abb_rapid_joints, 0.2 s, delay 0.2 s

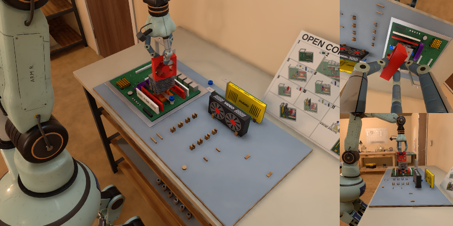R joints -6 0 100 -2 69 -71, 404 35 226, 1 -1 -100, 23 97 -1, 22, tips 0 -27 147, 11 9 145, -13 8 144. Torso joints 208. Base. Camera -37 -581 726, 42 56 -71, 78 -63 -4
MoveAbsJ [-5.6,0.1,100.4,-1.8,69.0,-70.7], vmax, fine, tool0;
g_MoveTo 21.6;
Set_thumb [0.0,-26.7,147.3];
Set_index [10.7,8.9,145.2];
Set_middle [-13.4,8.4,144.2];
Set_torso [208.4];
Set_base [0.0,0.0,0.0];

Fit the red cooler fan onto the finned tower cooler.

MoveAbsJ [-15.2,4.3,96.4,-2.6,69.6,-72.9], vmax, fine, tool0;
g_MoveTo 6.4;
Set_thumb [0.0,-8.7,139.6];
Set_index [7.9,-4.9,140.3];
Set_middle [-13.6,0.0,142.1];
Set_base [0.0,0.2,0.0];
